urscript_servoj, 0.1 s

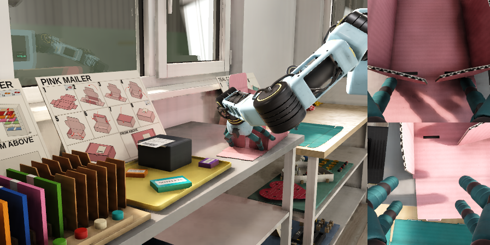R joints 32 69 -48 106 98 -70 19, 410 -242 38, -4 50 -86, 100 8 0, 75, tips 19 -46 131, 19 45 131, -19 45 132, -19 -45 131. L joints 31 49 -53 106 87 -56 39, 426 71 29, 5 -71 -71, -100 -7 0, 112, tips 19 86 120, 19 -82 122, -19 -53 132, -19 54 132. Torso joints 642. Base. Camera -120 1266 344, 55 -81 -19, -83 -56 0
servoj([0.5610, 1.2009, -0.8350, 1.8444, 1.7027, -1.2261, 0.3398]) # right
rq_move(84) # right
set_thumb([0.019, -0.046, 0.131]) # right
set_index([0.019, 0.045, 0.131]) # right
set_middle([-0.019, 0.045, 0.132]) # right
set_ring([-0.019, -0.045, 0.131]) # right
servoj([0.5455, 0.8536, -0.9198, 1.8584, 1.5179, -0.9745, 0.6808]) # left
rq_move(0) # left
set_thumb([0.019, 0.086, 0.120]) # left
set_index([0.019, -0.082, 0.122]) # left
set_middle([-0.019, -0.053, 0.132]) # left
set_ring([-0.019, 0.054, 0.132]) # left
set_torso([0.642])
set_base([0.000, 0.000, 0.0000])

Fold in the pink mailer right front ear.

servoj([0.5877, 1.1297, -0.8553, 1.8536, 1.6421, -1.2345, 0.4146]) # right
rq_move(85) # right
set_thumb([0.019, -0.045, 0.131]) # right
set_middle([-0.019, 0.045, 0.131]) # right
servoj([0.5418, 0.8402, -0.9306, 1.8418, 1.5063, -0.9695, 0.6668]) # left
set_thumb([0.018, 0.084, 0.121]) # left
set_index([0.019, -0.080, 0.124]) # left
set_middle([-0.019, -0.048, 0.133]) # left
set_ring([-0.019, 0.049, 0.133]) # left
